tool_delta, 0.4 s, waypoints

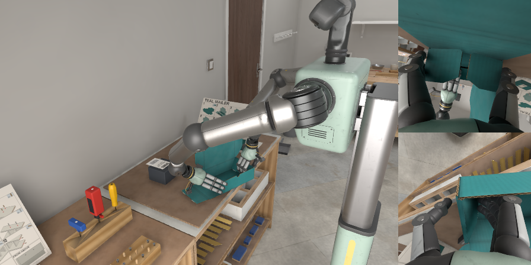R 232 789 1287, -7 99 9, -81 -1 -59, 50, tips 0 -34 145, 23 33 146, 0 33 147, -23 33 147. L 37 790 1190, 67 61 41, -58 10 81, 126, tips 0 82 142, 23 -78 145, 0 -83 143, -23 -94 136. Base. Camera 1654, -1 40 92, 100 3 0

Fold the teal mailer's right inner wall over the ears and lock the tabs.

R501498502500500500491t500505500i500501501m500495500r500494500 L500500500500500500500t500499501i500501501m500507504r500500500 B500500500
